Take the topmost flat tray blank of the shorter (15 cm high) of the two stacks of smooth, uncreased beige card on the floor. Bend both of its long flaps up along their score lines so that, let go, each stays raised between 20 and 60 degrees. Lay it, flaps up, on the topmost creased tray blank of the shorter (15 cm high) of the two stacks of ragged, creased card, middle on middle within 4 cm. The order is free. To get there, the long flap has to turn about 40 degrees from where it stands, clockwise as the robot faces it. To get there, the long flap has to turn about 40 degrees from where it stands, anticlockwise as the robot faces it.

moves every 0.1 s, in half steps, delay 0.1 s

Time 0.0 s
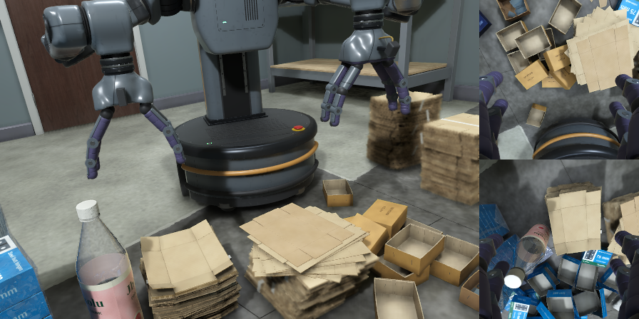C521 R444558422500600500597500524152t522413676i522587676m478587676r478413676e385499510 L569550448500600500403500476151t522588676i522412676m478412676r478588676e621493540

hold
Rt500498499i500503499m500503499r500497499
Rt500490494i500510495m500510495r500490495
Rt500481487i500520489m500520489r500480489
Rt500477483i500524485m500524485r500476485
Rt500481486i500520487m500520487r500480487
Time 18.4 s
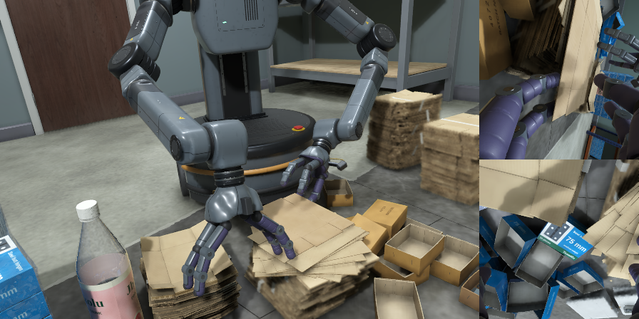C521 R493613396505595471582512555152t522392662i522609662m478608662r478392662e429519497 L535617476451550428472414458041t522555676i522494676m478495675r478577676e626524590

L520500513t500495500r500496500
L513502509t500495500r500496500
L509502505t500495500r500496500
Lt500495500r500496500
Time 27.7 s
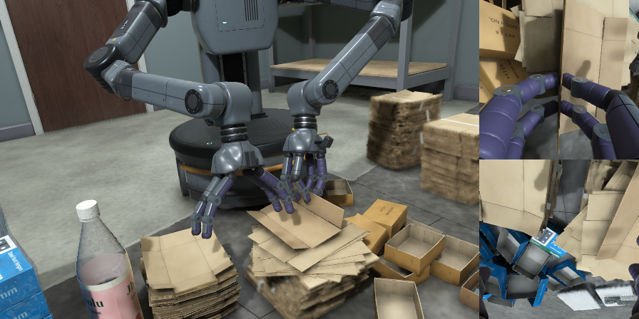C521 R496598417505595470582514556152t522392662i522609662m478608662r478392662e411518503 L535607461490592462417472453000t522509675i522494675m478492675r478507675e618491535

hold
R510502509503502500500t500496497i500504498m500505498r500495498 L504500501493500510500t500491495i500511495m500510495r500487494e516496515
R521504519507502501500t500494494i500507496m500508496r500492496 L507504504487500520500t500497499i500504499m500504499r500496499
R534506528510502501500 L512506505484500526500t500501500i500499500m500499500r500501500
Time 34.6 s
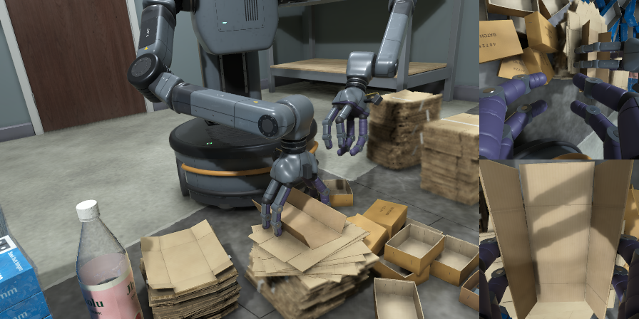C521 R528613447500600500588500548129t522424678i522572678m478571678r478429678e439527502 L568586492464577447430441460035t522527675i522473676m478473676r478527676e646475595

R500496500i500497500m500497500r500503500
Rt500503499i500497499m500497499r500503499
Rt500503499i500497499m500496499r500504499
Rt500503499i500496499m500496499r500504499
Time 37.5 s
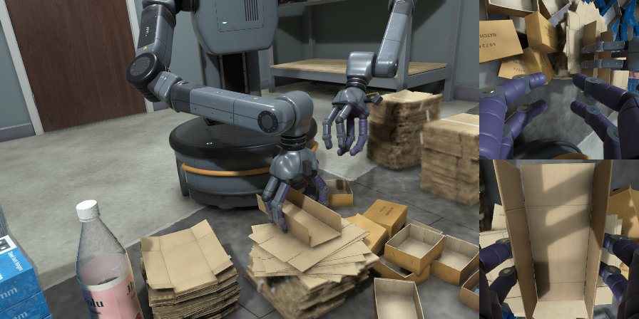C521 R527610447500600500588500548092t522445676i522556676m478556676r478444676e438526501 L568586492464577447430441460035t522527675i522473676m478473676r478527676e646475595

R500466500
R500468500i500498500
R500474500t500501499
R500482500m500498500
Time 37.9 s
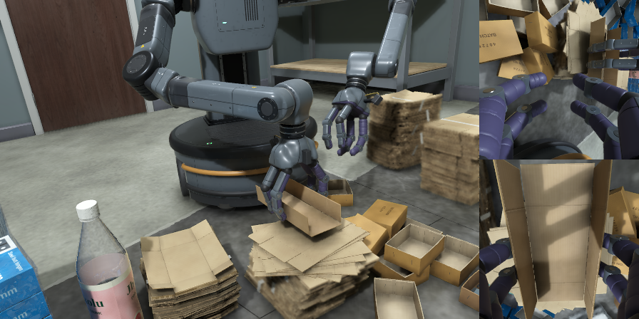C521 R527603447500600500588500548092t522445676i522556676m478555676r478444676e436524500 L568586492464577447430441460035t522527675i522473676m478473676r478527676e646475595

hold
Rr500502499
Ri500498501
Rt500502501
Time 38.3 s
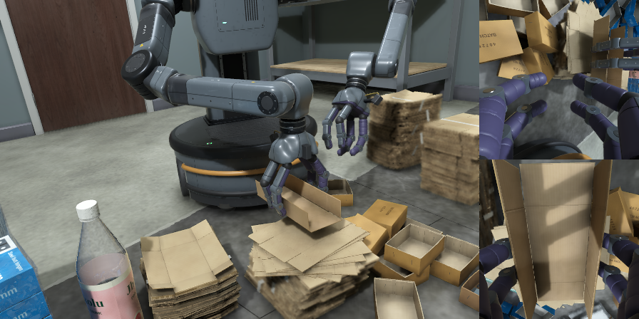C521 R527602447500600500588500548092t522445675i522555676m478555676r478445676e436524500 L568586492464577448430441460035t522527675i522473676m478473676r478527676e646475595

Rm500498500
Ri500498500
Rt500501500
Rr500501501
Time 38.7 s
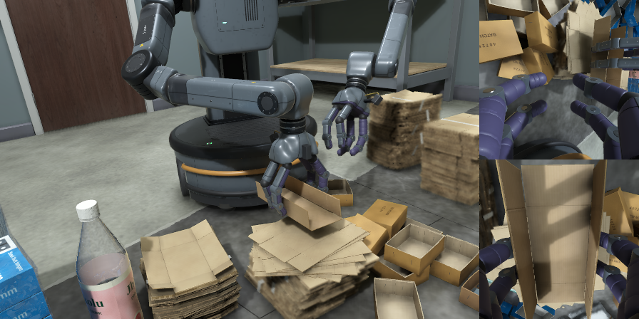C521 R527602447500600500588500548090t522446676i522555676m478555676r478445675e436524500 L568586492464577447430441460035t522527675i522473676m478473676r478527676e646475595

hold
hold
hold
R480500492500502500500
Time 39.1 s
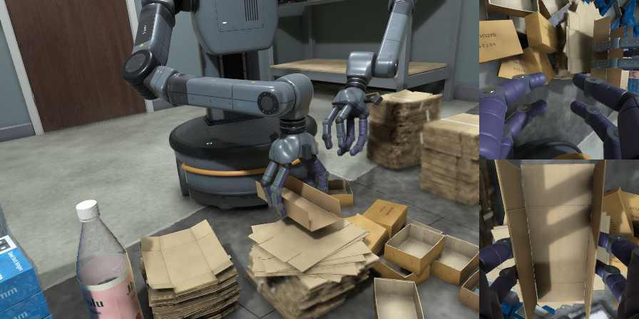C521 R527602447500600500588500548090t522445676i522555676m478555676r478445676e436524500 L568586492464577447430441460035t522527675i522473676m478473676r478527676e646475595

R455500484
R431500475500504500500
R417498470500506500500t500501500
R409498466t499500500i500499499
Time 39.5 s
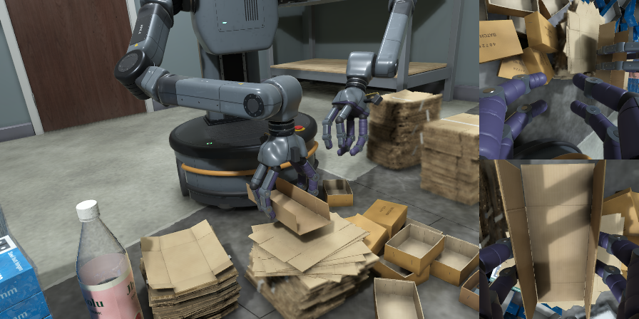C521 R516602442500600500589500545090t522445676i522555676m478555676r478445676e426523501 L568586492464577447430441460035t522527675i522473676m478473676r478527676e646475595

R408500467500504500500t499500500
R408500467500506500500t501500500m500499500
R408500467500506500500t501500500
R407500466500506500500
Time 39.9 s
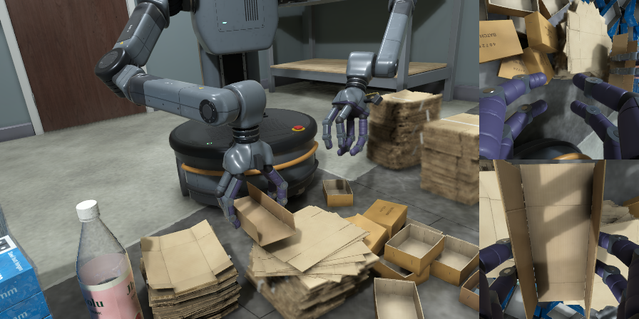C521 R496601435500600500591500542091t522445676i522555675m478555676r478445676e413520503 L568586492464577447430441460035t522527675i522473676m478473676r478527676e646475595

R408500467501506501500
R408502467501504501500r500501499
R409502466500504500500
R417508470500506500500
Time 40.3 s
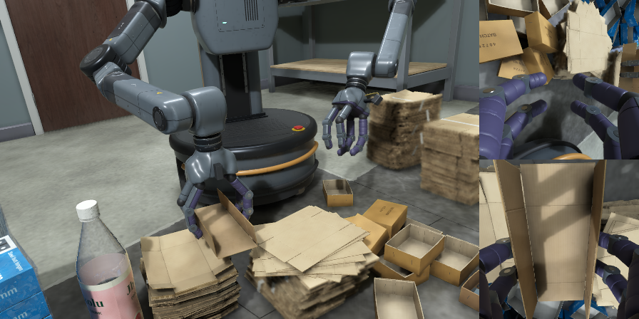C521 R475602428500600500592500539091t522445676i522555675m478555676r478445676e404517506 L568586492464577447430441460035t522527675i522473676m478473676r478527676e646475595

R431518475i500500501
R455528484r500501500
R477536492499502501500
R491540498
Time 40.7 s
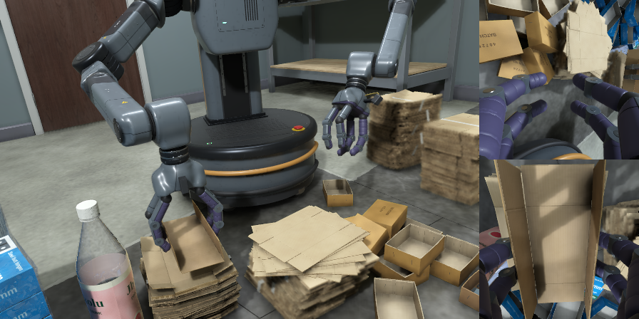C521 R462606423500600501593500536091t522445676i522555676m478555676r478445675e402517507 L568586492465577447430441460035t522527675i522473676m478473676r478527676e646475595

R499538499t499501500r500501501
R501528499
R500520500
Rt500501500
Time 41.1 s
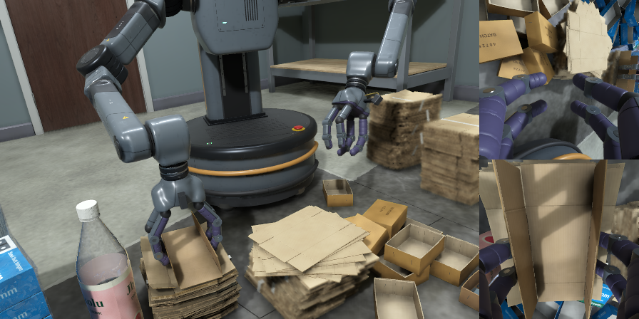C521 R461614423500600500593500536091t522445676i522555676m478555676r478445676e404518507 L568586492465577447430441460035t522527675i522473676m478473676r478527676e646475595

R499504501
Ri500499499
R500500500
Rt501496500i500504499m500504500r500496500
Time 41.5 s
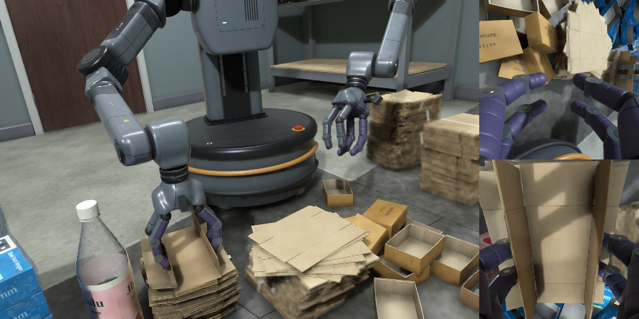C521 R461615423500600500593500536091t522445676i522555676m478555676r478445676e404519507 L568586492465577447430441460035t522527675i522473676m478473676r478527676e646475595

Rt501486500i500514500m500515500r500486500
Rt501476499i500523500m500526499r500476499
Rt500478500i500526500m500527499r500474499
Rt500480498i500525496m500525496r500475496
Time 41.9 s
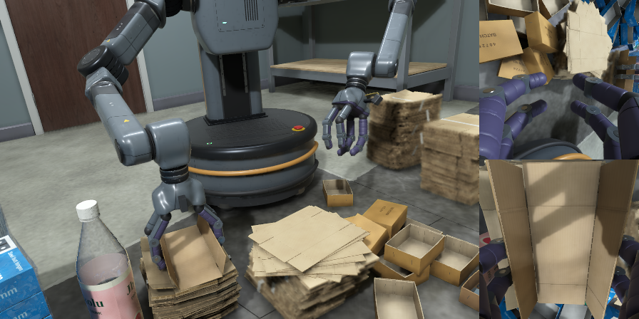C521 R461615423500600500593500536128t523426676i522573676m478574676r478427676e404519507 L568586492464577448430441460035t522527675i522473676m478473676r478527676e646475595

Rt499485497i500517496
Rt500493498i500509497
Rt500494498i500503499r500497499
hold
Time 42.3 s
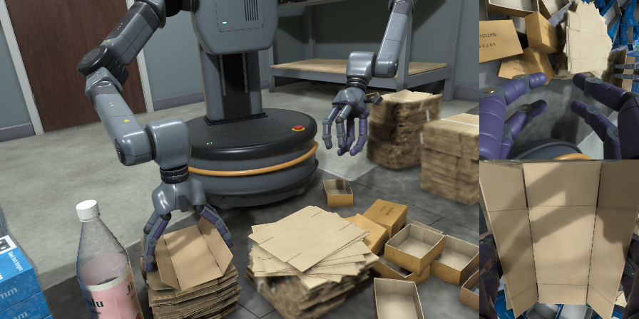C521 R461615423500600500593500536152t522409673i522593672m478593673r478407673e404519507 L568586492465577447430441460035t522527675i522473676m478473676r478527676e646475595

Rt500498499
hold
hold
hold
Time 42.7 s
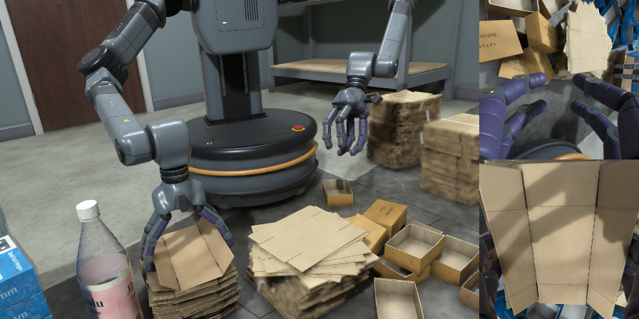C521 R461615423500600500593500536152t522406672i522594672m478593672r478407673e404519507 L568586492465577447430441460035t522527675i522473676m478473676r478527676e646475595

hold
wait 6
R500498500
R500496500
R500494500
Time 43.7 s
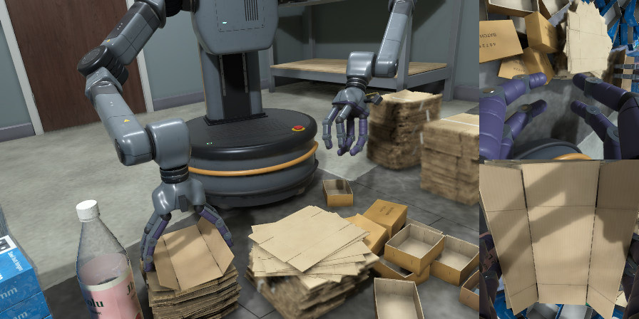C521 R461614423500600500593500536152t522406672i522594672m478593672r478407673e404518507 L568586492465577447430441460035t522527675i522473676m478473676r478527676e646475595

R500488500
R500482500
R500474500
R500464500
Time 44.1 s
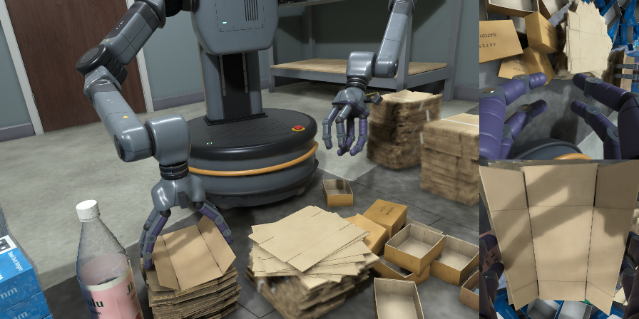C521 R461611423500600500593500536152t522406672i522593672m478593672r478407673e403517507 L568586492464577447430441460035t522527675i522473676m478473676r478527676e646475595

R503452500
R507442501
R509432505
R512426505
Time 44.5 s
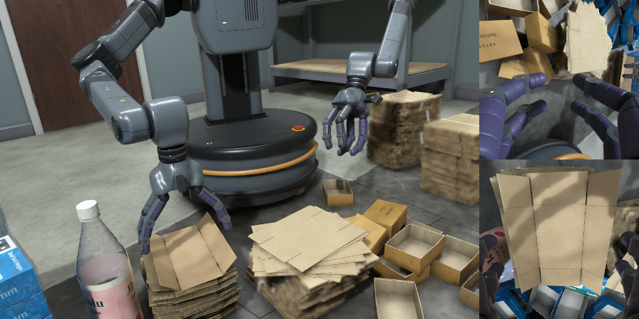C521 R462600423500600500593501536152t522406672i522593672m478593672r478407673e399514507 L568586492464577447430441460035t522527675i522473676m478473676r478527676e646475595

R510426504
R509434502
R509448502
R506462503
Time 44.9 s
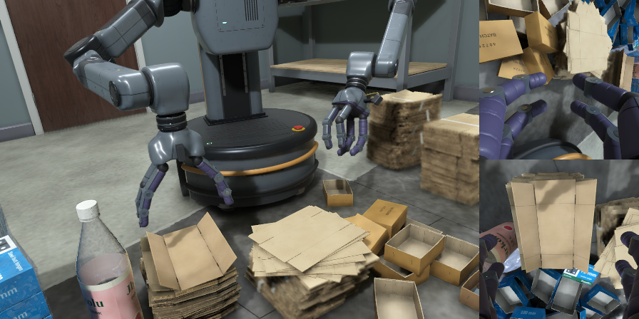C521 R464584424500600499593500536152t522406672i522594672m478593672r478407673e397510506 L568586492464577447430441460035t522527675i522473676m478473676r478527676e646475595

R501482501
hold
R500500500
hold
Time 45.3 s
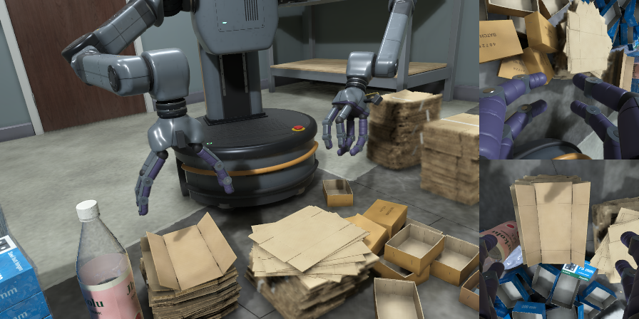C521 R465581424500600500593500536152t522406672i522593672m478593672r478407673e397509505 L568586492464577448430441460035t522527675i522473676m478473676r478527676e646475595

hold
hold
hold
hold
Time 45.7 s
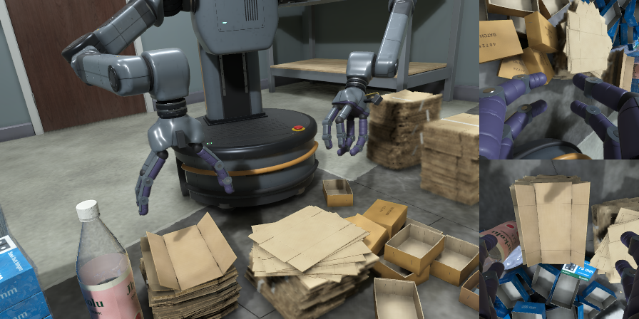C521 R465581424500600500593500536152t522406672i522593672m478593672r478407673e397509505 L568586492465577447430441460035t522527675i522473676m478473676r478527676e646475595

hold
hold
hold
hold
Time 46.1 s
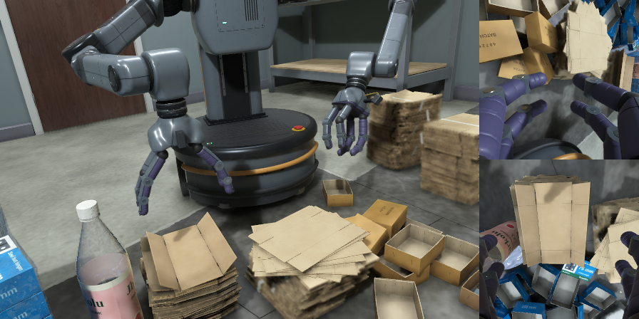C521 R465581424500600500593500536152t522406672i522593672m478593672r478407673e397509505 L568586492465577447430441460035t522527675i522473676m478473676r478527676e646475595

done
